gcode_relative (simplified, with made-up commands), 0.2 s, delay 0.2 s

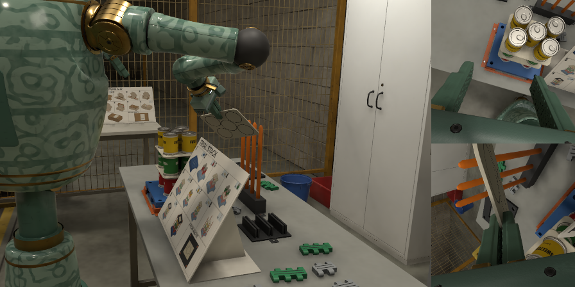R 397 -404 343, 62 -31 -72, -70 20 -68, 2. L 460 -41 462, 34 -44 -83, -80 -60 0, 66. Base. Camera -891 -700 563, 95 23 -23, 24 -97 1

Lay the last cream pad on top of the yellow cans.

T1 G91 G1 X13.8 Y44.5 Z5.5 A-2.8 B-7.9 C-1.3 S0.4
